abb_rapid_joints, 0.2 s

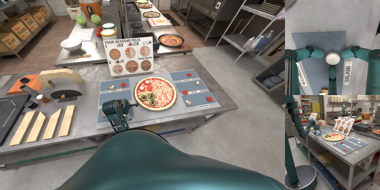R joints -20 7 133 -33 -110 -148, 394 57 16, 0 0 -100, -85 53 0, 44, tips 0 -30 137, 26 15 137, -26 15 136. Torso joints 626. Base. Head -10 55. Camera 101 -13 650, 56 -10 -82, -18 -98 0
MoveAbsJ [-20.4,7.2,133.5,-32.9,-110.0,-147.6], vmax, fine, tool0;
g_MoveTo 43.5;
Set_thumb [0.0,-29.8,136.6];
Set_index [26.4,15.2,136.9];
Set_middle [-25.9,14.9,136.3];
Set_torso [625.7];
Set_base [0.0,0.0,0.0];
Set_head [-10.5,55.0];

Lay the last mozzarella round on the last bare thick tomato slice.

MoveAbsJ [-20.4,7.2,133.4,-32.9,-110.0,-147.5], vmax, fine, tool0;
g_MoveTo 41.3;
Set_thumb [0.0,-26.8,136.6];
Set_index [23.9,13.8,136.9];
Set_middle [-23.8,14.0,136.3];
Set_head [-10.4,55.0];
